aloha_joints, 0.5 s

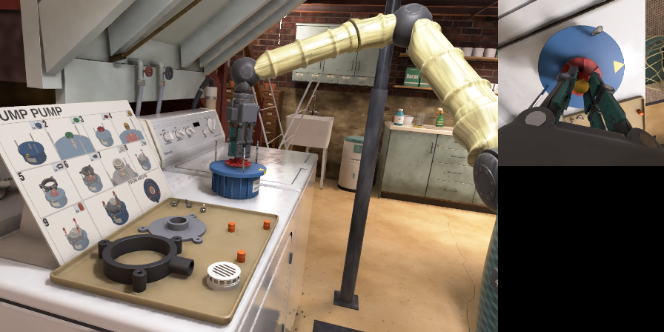R joints 163 48 2 101 129 67 146, 658 -548 133, 1 1 -100, -70 72 0, 22. Torso joints 561. Camera 539 472 342, 8 -97 -24, -99 -10 7
[2.853, 0.832, 0.038, 1.771, 2.255, 1.169, 2.557, 0.20, 0.561]

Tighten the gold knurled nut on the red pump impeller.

[2.848, 0.750, -0.025, 1.769, 2.340, 1.115, 2.904, 0.09, 0.561]
